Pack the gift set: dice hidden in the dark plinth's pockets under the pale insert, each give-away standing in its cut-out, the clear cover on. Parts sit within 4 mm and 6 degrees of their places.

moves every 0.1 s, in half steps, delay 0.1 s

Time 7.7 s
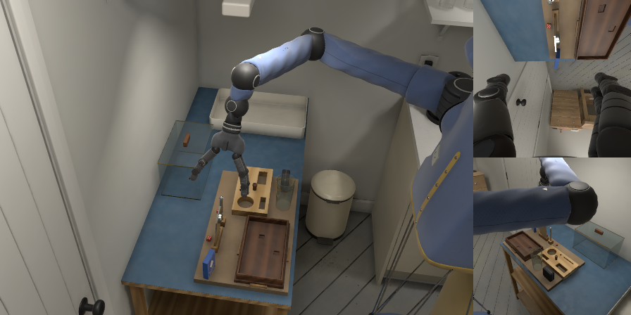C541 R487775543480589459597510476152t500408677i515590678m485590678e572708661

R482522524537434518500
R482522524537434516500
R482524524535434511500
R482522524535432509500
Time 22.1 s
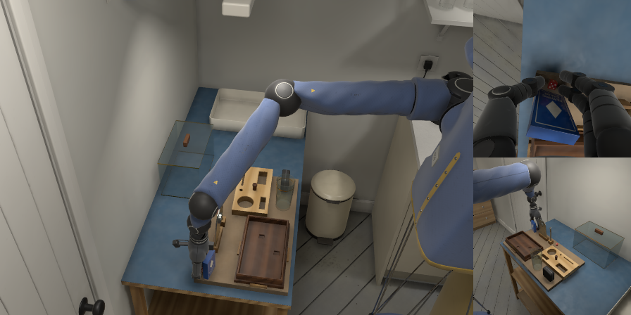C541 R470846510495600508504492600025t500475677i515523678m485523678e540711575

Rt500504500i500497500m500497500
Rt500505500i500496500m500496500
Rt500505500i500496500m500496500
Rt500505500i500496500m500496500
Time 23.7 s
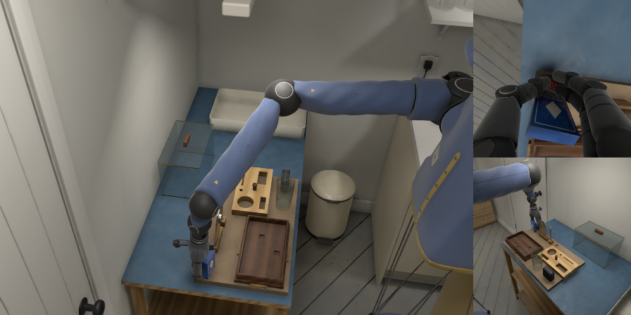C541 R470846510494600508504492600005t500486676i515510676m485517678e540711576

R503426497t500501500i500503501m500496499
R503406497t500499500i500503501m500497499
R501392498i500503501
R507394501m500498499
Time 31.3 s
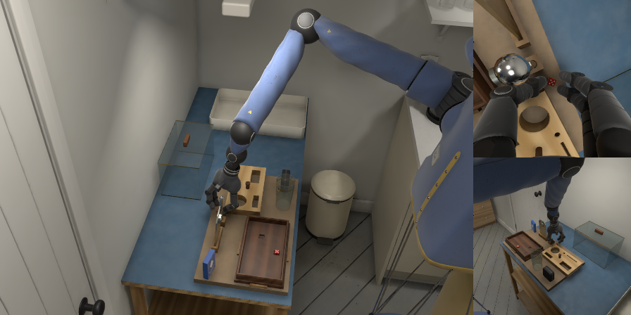C541 R486842577476597492420485558020t500478676i515521678m485521678e562682642

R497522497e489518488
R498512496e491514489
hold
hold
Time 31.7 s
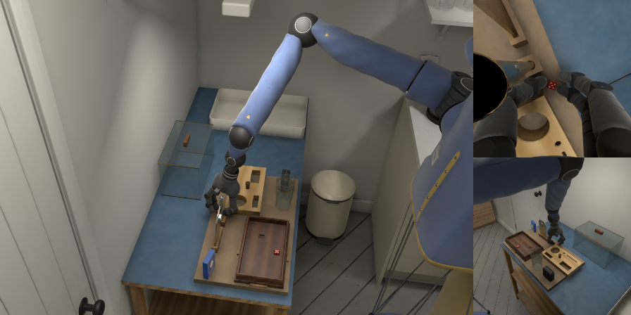C541 R485846577476597491420486558020t500478676i515521678m485521678e561685640

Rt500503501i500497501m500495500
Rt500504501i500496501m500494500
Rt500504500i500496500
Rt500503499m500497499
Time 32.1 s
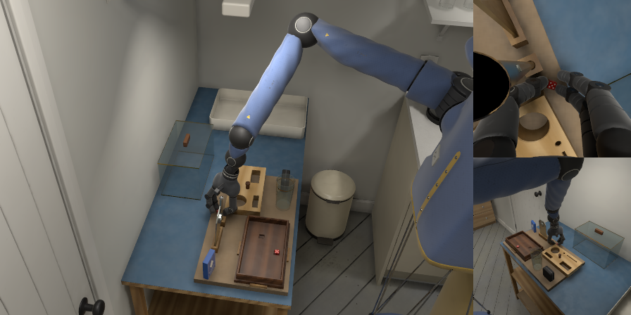C541 R486846577476597491420486558015t500481677i515519678m485517679e561685640

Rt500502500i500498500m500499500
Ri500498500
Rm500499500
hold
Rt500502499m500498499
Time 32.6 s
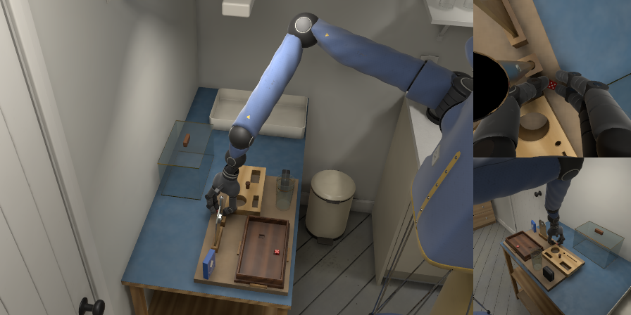C541 R486846577476597491420486558010t500483677i515515678m485516679e561685640

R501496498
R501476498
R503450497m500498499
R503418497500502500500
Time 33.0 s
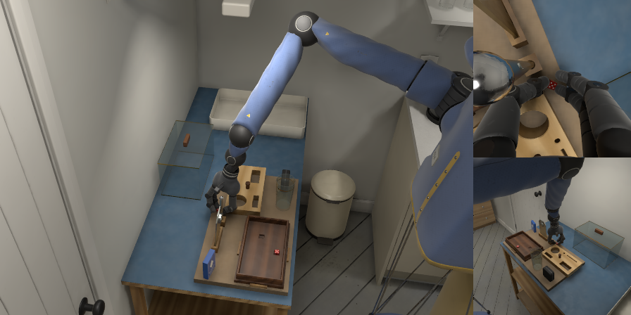C541 R485843578476597491420485558009t500483677i515515678m485516678e561684640

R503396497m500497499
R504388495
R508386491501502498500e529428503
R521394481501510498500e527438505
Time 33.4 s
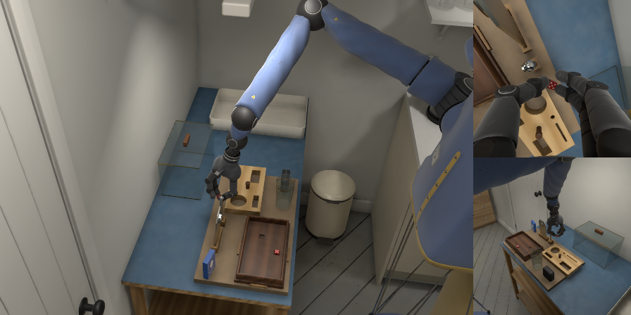C541 R486822577476597492421485559009t500483677i515515678m485516678e567670643

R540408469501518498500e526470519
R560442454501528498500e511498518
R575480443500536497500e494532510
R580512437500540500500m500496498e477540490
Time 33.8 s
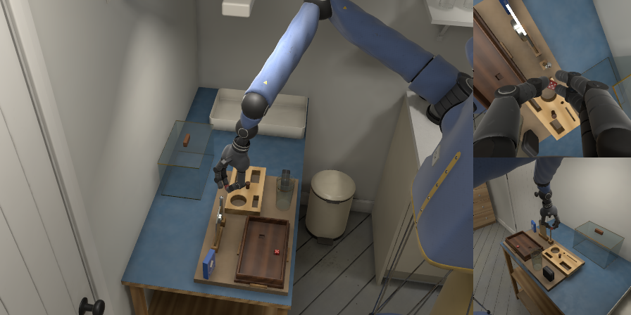C541 R494806572475597495428485568009t500483677i515515678m485516678e572662646

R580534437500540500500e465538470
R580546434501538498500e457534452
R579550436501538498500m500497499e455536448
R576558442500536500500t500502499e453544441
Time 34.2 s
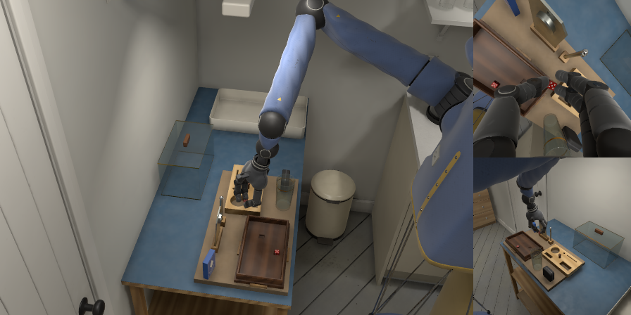C541 R512814557475597503454486588009t500483677i515515678m485515678e566668641

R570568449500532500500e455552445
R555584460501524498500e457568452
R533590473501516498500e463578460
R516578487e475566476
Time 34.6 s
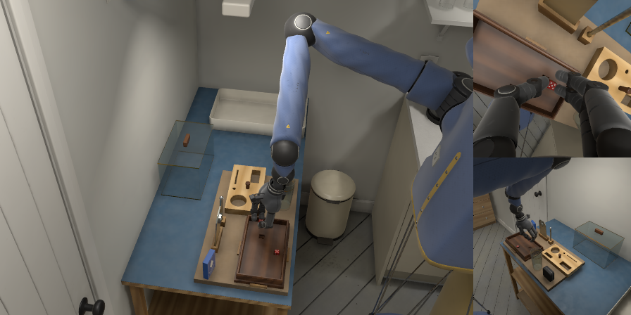C541 R525830548476597508473486595009t500483677i515515678m485515678e556679628

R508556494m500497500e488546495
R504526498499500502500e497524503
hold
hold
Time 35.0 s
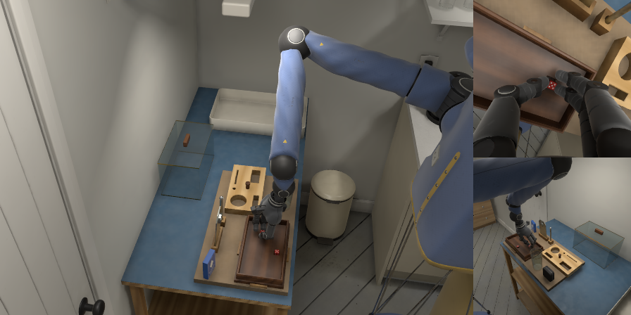C541 R526840547476597508476486596009t500483677i515515678m485515678e552689624

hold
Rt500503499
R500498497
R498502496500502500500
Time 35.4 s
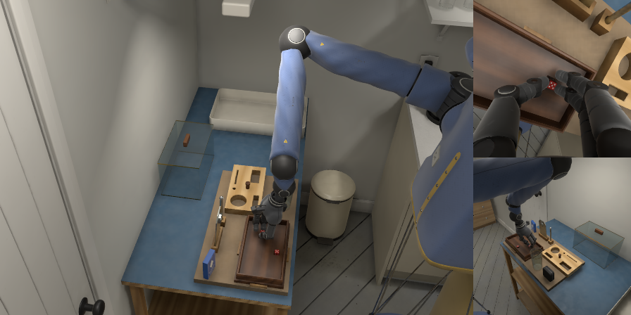C541 R526840547476597508475486596009t500483677i515515678m485515679e552689624

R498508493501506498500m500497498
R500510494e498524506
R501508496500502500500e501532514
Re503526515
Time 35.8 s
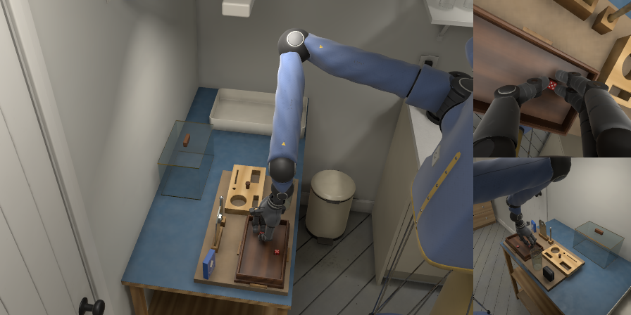C541 R526842547477597509478486597009t500483676i515515678m485515678e551691623

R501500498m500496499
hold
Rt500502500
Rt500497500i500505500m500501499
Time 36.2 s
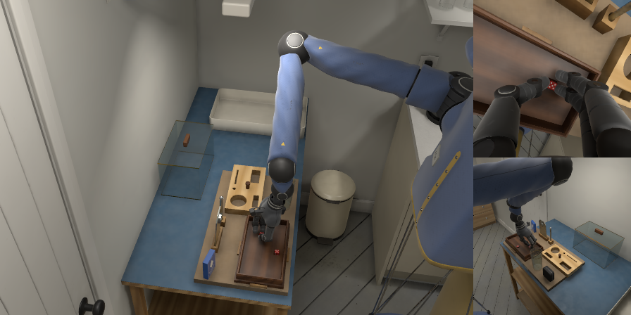C541 R526843547477597509478486597009t500484676i515515678m485516678e552694625

Rt500494500i500506500m500503499
Rt500493500m500504499
Rt500493501
Rt500494501m500503501
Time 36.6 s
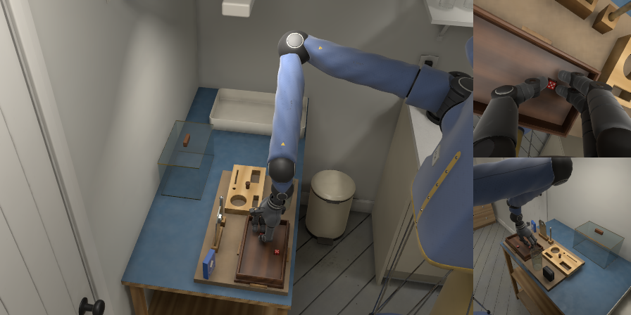C541 R526843547477597509478486597015t500481675i515520678m485518677e552694625

Rt500494501
hold
Rt500496502
Rt500496502
R503496497t500495502i500502500m500501500
R501476498t500494502
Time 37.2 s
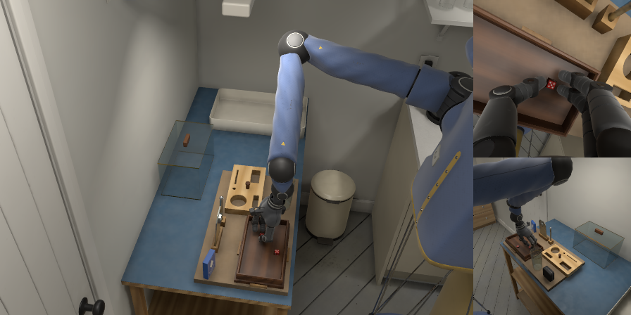C541 R526842547477597509478486597021t500477676i515521678m485521678e552694625

R499456507t500494501i500502500m500502500
R493444539498504496500t500500499m500502500
R487448573497508492500t500503499i500501500e546460579
R480462597495508488500
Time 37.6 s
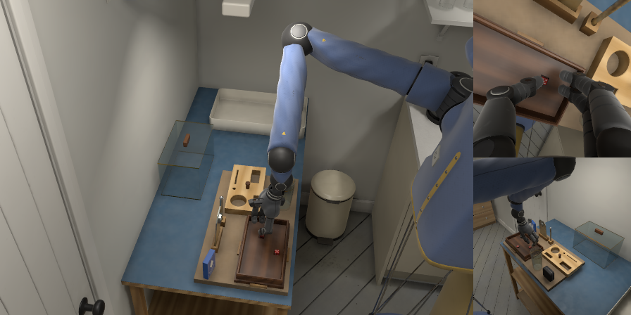C541 R525834552479597508480487597028t500472677i515523678m485523678e555688630

R477474607495508488500
R476482611495510488500
R477484607495510488500e563530599
R477484607495510488500
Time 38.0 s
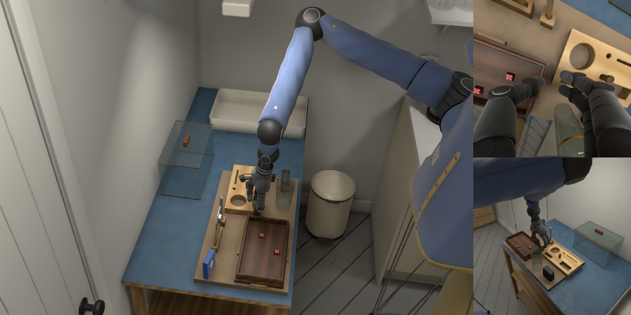C541 R520829576488599505485493599026t500475677i515523678m485523678e567684650

R480484609495510488500
R479484608496510489500
R481488599496510489500
R487508568498508493500
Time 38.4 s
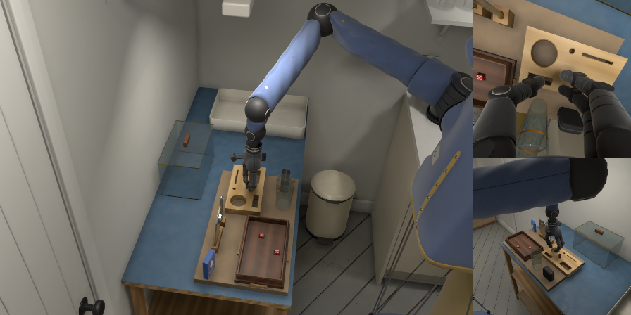C541 R515826599497600501492499600026t500475677i515523678m485523678e580687667

R494526534500504497500
R499522510
hold
hold
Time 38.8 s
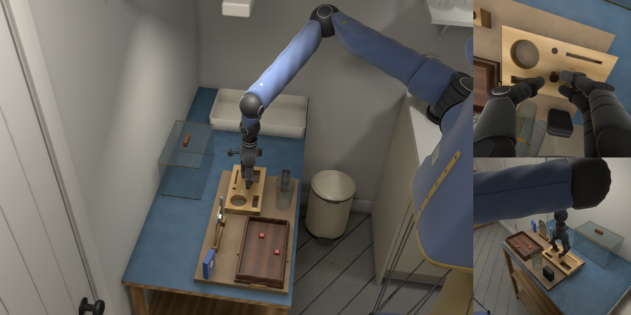C541 R514830607500600500495500600026t500475677i515523678m485523678e583690670

R503496497500500500500
hold
hold
R503510497
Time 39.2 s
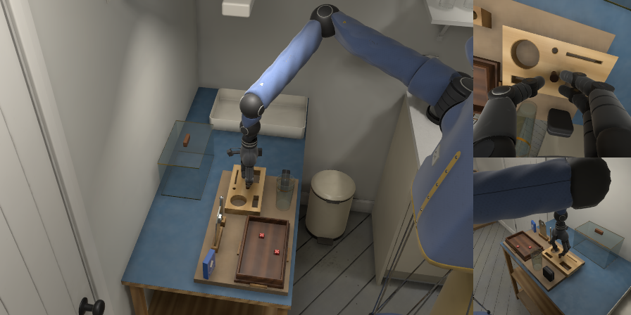C541 R514830607500600500495500600026t500475677i515523678m485523678e583690670

R504522498
R504528498
R501524498
R501522498e496514499
